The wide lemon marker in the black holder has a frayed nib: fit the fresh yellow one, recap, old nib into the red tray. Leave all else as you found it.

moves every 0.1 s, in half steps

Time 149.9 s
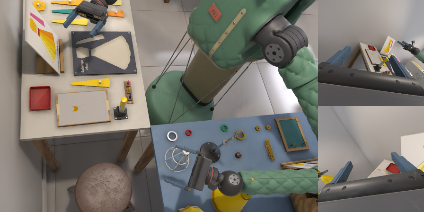C561 R475714425457507410414527544110e497713600 L567727309405507529525467591110e745718310

R501498502 L502498503
hold
L503498500
R501500504e502502496 Le494502499
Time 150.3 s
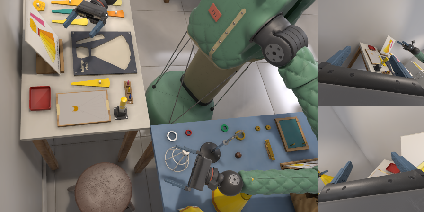C561 R475714425457507410414527544110e497713600 L567727309405507529525467591110e745718311

Re503500498 Le494500502
Re505500496 Le492500503
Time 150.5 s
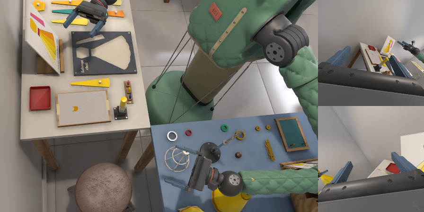C561 R475714425457507410414527544110e497713600 L567727308405507529525467591110e745717311

Re504500495 L502500503e492500503
Re506498495 Le494498505
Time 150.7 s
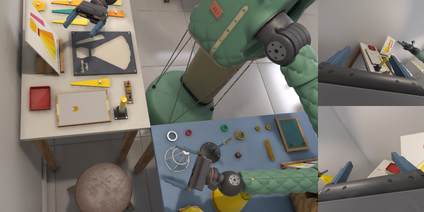C561 R475714425456507410414527544110e498712600 L568727309405507529525467591110e745717312

Re506496495 Le492496506
Re509496496 Le492494506
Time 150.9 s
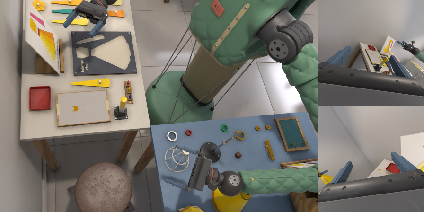C561 R475714425456507410414527544110e499711600 L568727309405507529525467591110e744716313

Re511496494 Le492494509
Re511496494 Le492494509
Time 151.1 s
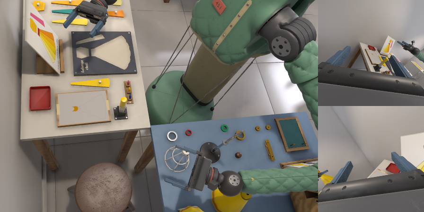C561 R475714425457507410414527544110e500710600 L568727309405507529525466591110e744715314

Re511496494 Le492494509
Re511496494 Le492494509
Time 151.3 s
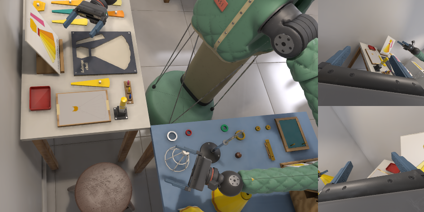C561 R475714425456507410414527544110e502709600 L568727309405507529525467591110e744714315

Re511494494 Le492492509
Re514496495 L501498502e490492510
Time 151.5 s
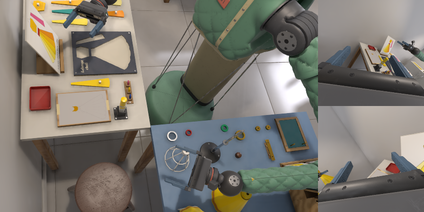C561 R475714425457507410414527544110e503708600 L568727309405507529525467591110e744713316

Re515496494 Le490492510
Re515494494 Le490490510
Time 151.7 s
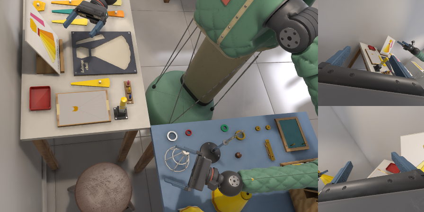C561 R475714425457507410414527544110e505707600 L567727309405507529525467591110e743712318

Re515494494 Le490490510
Re515494494 Le490490510
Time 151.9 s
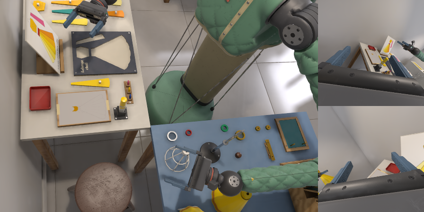C561 R475714425457507410414527544110e507706600 L567727309405507529525467591110e743710319

Re515496494 Le490490510
Re517494492 Le488490511
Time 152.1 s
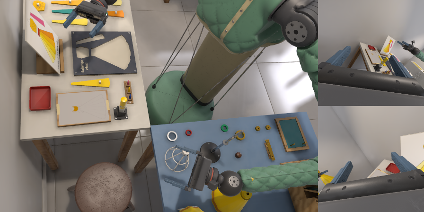C561 R475714425457507410414527544110e509705600 L568728309405507529525467591110e742709320

Re520494493 Le490488513
Re520494493 L501496502e490488513
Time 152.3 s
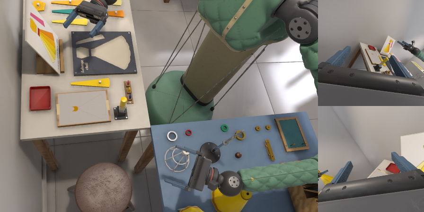C561 R475714425457507410414527544110e511704600 L568727309405507529525467591110e742707322

Re517496492 Le489490508
Re510498493 Le491494504
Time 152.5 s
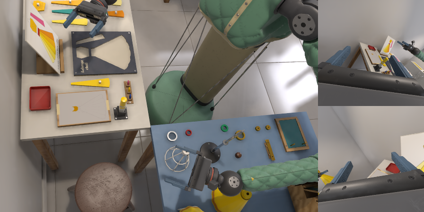C561 R475714425457507410414527544110e514704599 L568727309405507529525467591110e741706324

R501498502e505498494 L501496502e492496503
Re504498495 Le492496503
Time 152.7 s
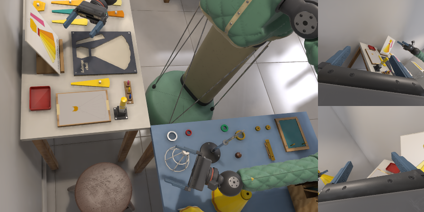C561 R475715425457507410414527544110e515703599 L568728309405507529525466591110e741705324

R501494502
hold
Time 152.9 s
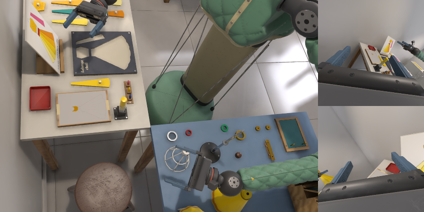C561 R475714425457507410414527544110e516703599 L567727309405507529525467591110e741705325

hold
hold
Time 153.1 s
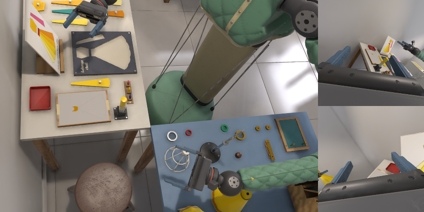C561 R475714425456507410414527544110e515703599 L568727309405507529525467591110e741705325

R509500498501498502500 L495496514499498498500
R515506494503496500494 L487494532496498495500
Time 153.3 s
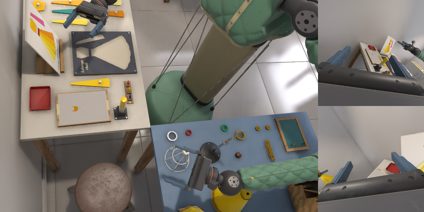C561 R475715424457507410414526543110e515703599 L567727310404508529524467591110e741705324

R523510488504492502500 L477488552496498491500
R531514484505490504491 L469484566496496488492
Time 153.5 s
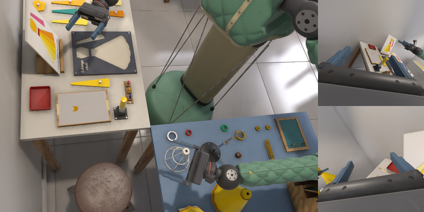C561 R477715423458508409413526542104e514703598 L565727313405510528523467592110e740701321

R525512486505492504500 L477486552496496491500
R515506494504494502500 L488490531496498495500
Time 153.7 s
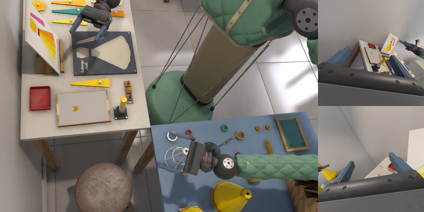C561 R480717421462510408411524540098e513702597 L562726320405514526520468592109e738696316

R512504496503494500500 L496492521496500495500
R512502496503496500500 L496492518498500494500
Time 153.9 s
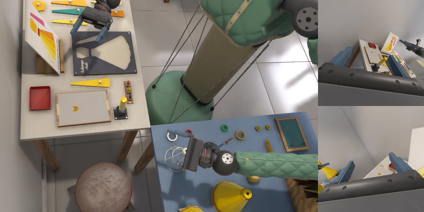C561 R482718420464511407410522538098e511701597 L560725323405517525519469593102e737693314

R512502496503496500500 L495490516499498496500
R512504496 L495492516498498497500
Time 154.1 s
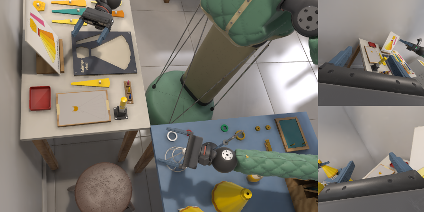C561 R483719420465512407410522537098e510701596 L560724325405519524518469593102e736689311

R509504496501498502500 L493492518496498495500
R510504497501496502500 L494492519498498494500
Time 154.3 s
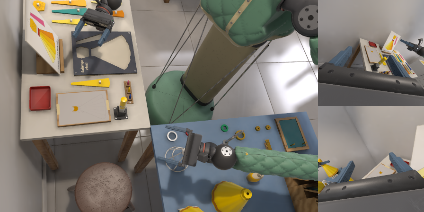C561 R484720419466512407409521536098e510701596 L559724326405521523516470594102e734685308

R510504497503496500500 L495492516
R512504496503496500500 L494492519498500497500
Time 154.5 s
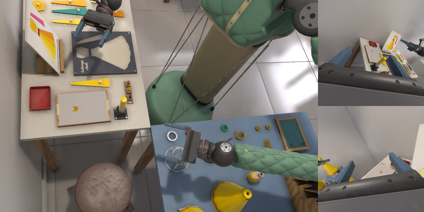C561 R485720418467513406409521535098e509701595 L558723328405522523515470594102e732681306

R512502496501496502492 L496492518496500495492
R510502497501496502500 L496490515
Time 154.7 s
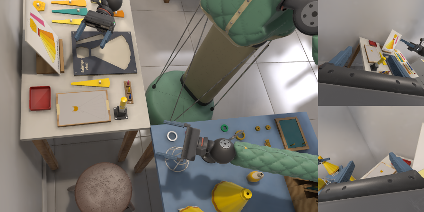C561 R486721418468513406408520534098e509700595 L557723330406524522515471594097e730675302

R508502497 L495492516499500496500
R508502497503498500500 L496494515499498496500
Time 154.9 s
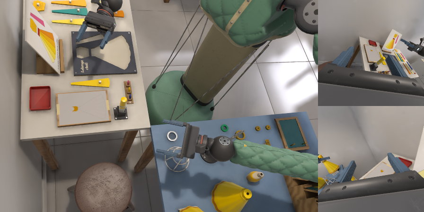C561 R487721417469514406408520533090e508700594 L557722331406525522514471594094e728672300

R510502497503498500500 L498492511498498497500
R509502498501496502500 L498494511498498497500
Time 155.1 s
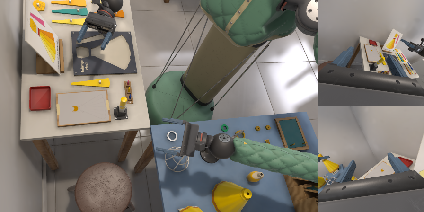C561 R488722416470515406407519533090e507700594 L556722332406526521513471595094e725667297

R509502498 L497494512499500496500
R509502498501498502500 L497492512499500496500
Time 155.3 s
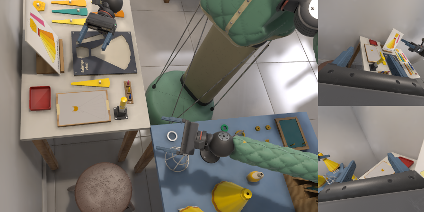C561 R488722416471515405407519531090e507700593 L556721334406528520512471595094e723663295

R510502497503498500500 L498494511498498497500
R509502498503498500500 L498494511498498497500
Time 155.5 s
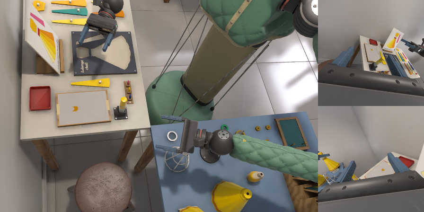C561 R489723415472516405407518531090e506700593 L555721335406529519511472595094e721660294

R508500497501496502500 L496494515
R508502497 L495492514498500497500
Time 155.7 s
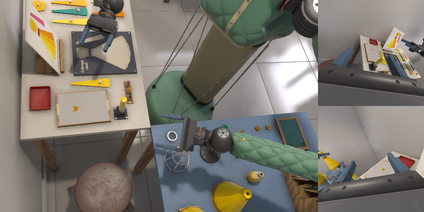C561 R490723415473516405406517530090e506699592 L555720336407530519511472595094e719658293

R509502498503498500500 L497494512499500496500
R509502498503498500500 L497492512499498496500
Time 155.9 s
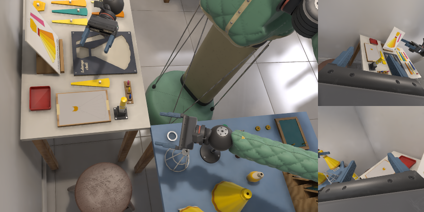C561 R491724414473517405406517529090e505699592 L554720337407532519510472596094e717655291

R509502498 L497494512498498497500
R509502498500496500500 L497494512498500497500
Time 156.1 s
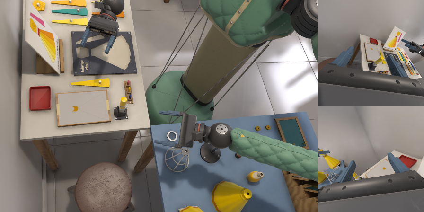C561 R492724414474517405406517529090e505699591 L554719338407533518509473596094e715653290

R512502496501496502494 L496492515499498496492
R520508490504494502500 L490484530497496492500e458478484
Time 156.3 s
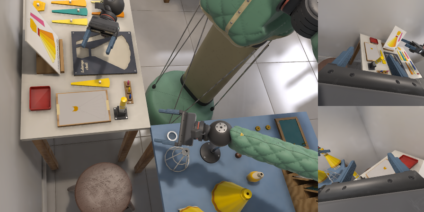C561 R493725413475517405405516527090e504699591 L553719340408534517508473596094e713651289

R530516483507490502500 L482478546494496489500e442474479
R534520479508488504500 L480476553493496488492e432476479
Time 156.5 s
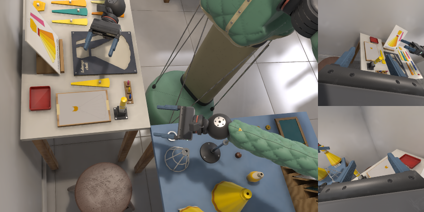C561 R496727411479519404404515525090e502698589 L551717344409538515505475597086e707648287

R544526475511484504500 L475470566492494483500e408464474
R552530469512482506500 L470464580492492479491e377452472
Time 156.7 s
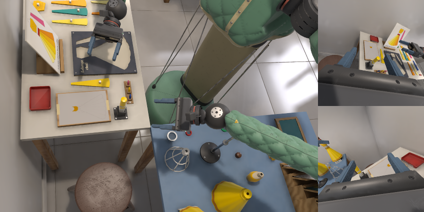C561 R500730408483523404403512520090e498698585 L549714351411544512502477597078e699645285

R555534466512480506500 L464460589489492476500e351446474
R555540466514478505479 L466464591489492476492e336444481
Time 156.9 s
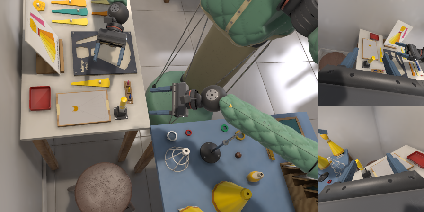C561 R504733405488526404402509515084e494697580 L546711358414550509498480598069e684639282

R549540468514478505500 L470478580489492476500
R544542472515480506495 L474494569488492477500
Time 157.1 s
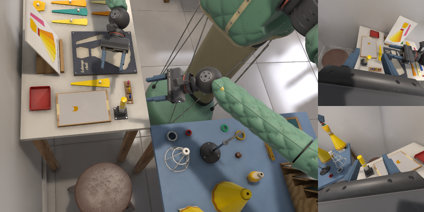C561 R511738400497531405400507506063e489696574 L541708369420560503492486599061e667633281

R541542474512482506500 L478514557490492480500
R532538476511484504500 L480528540494494485495
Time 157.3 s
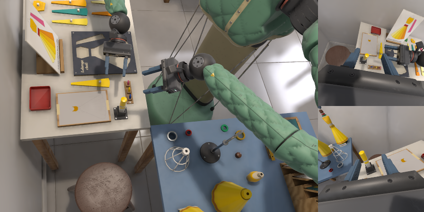C561 R515744397502535406400504499059e485695568 L538709375425566498488490599061e651631283

R529542476511486504500 L484552525496496488500
R530550473511486504495 L485578516494496489500
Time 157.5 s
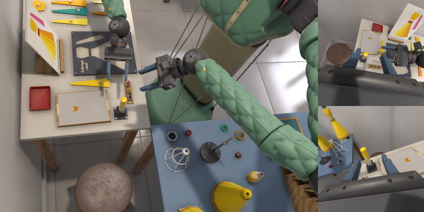C561 R517747396506538408400503495059e482694562 L536712378427569496487492599056e643632284

R528556471510486503500 L486598508494496489500
R520554473508488504500 L488602501494496489496
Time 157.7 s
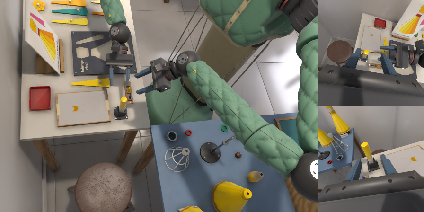C561 R521755392511542410401502489054e479694556 L534725379431572492485496599056e635639286

R514550479508490504500 L493596498496496491500e455546514
R511540484507490502500 L493586498497496492500e461542514
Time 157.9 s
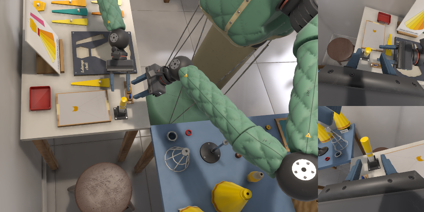C561 R522759390513544411401501486054e478694551 L533734379434574491483498599052e630644288

R507526490504492502500 L496562498498498494500
R506516495 L500538500498498497500
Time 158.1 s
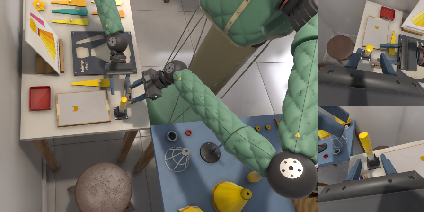C561 R522764388516546413402500482054e476694548 L531744379436576489482499598052e627648289

R504506499 L502516499
L504504499499500498500
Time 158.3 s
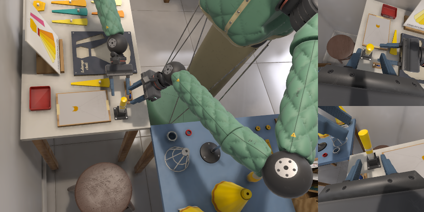C561 R522765388516546413402500482054e476694547 L531746379437576488481500598052e626650289

hold
hold
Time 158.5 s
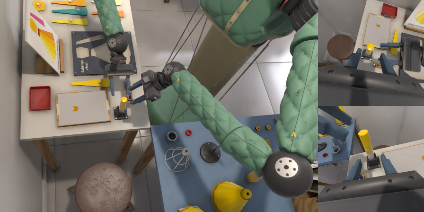C561 R522765388516546413402500482054e476694547 L532747379437577488482501598052e626650289

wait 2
R504496499
L504496499
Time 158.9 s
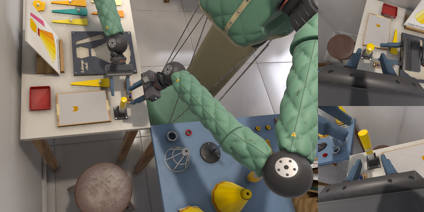C561 R522765388516546413402500482054e476694547 L531747379437577488482500598052e626650289

R504496499
L503496500
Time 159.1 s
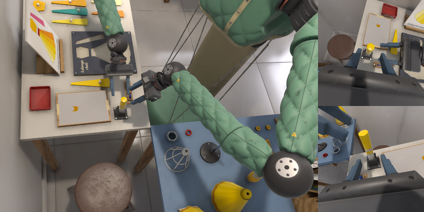C561 R523765388516546413402500482054e476694547 L532746378437577488482500598052e626649289

hold
hold
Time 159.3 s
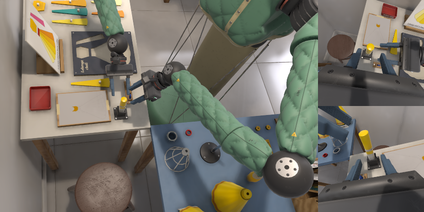C561 R523765388516546413402500482054e476694547 L532746379437577488482500598052e626649289

R506502491501500502495 L492510496501500502495
R509508478501500502490 L481526494501500502488
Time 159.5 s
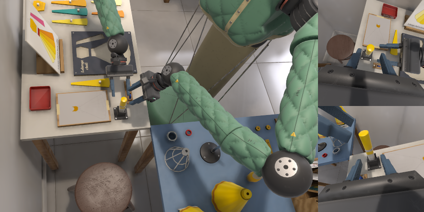C561 R523765386516547413402500482044e476694546 L530748378437577488482500598052e626650289

R512514466 L474538492
R512518459500500500495 L467542490500500500489
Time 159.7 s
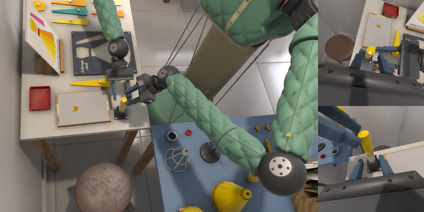C561 R524767382516547413402500482039e476696542 L527753377437577488482500598035e624653290

R513518458 L473534490
R513518460500500500497e502524449 L482524496
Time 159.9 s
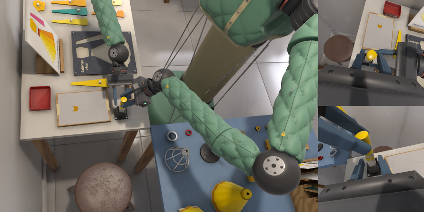C561 R525770377516547413402500482036e476699537 L523757376437577488482500598036e622655292

R512512469e500518457 L492512499
R508506481e500510470
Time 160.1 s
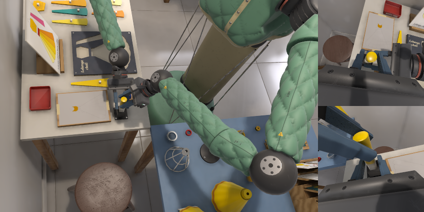C561 R526771374516547413402500482036e477701534 L522758376437577488482500598036e621656292

R507500490e499504478
Re498500487
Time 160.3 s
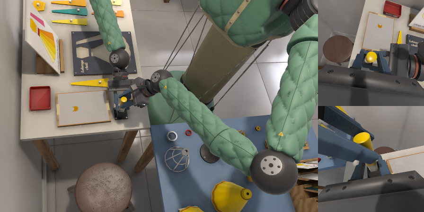C561 R526771373516547413402500482036e477702532 L523758376437577488482500598036e621656292

hold
R501498502501500502464 L503498500500500500464
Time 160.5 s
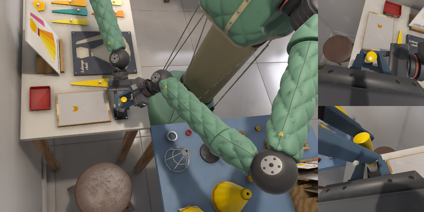C561 R526771373516547413402500482036e477702532 L523758376437577488482500598036e621656292

hold
hold
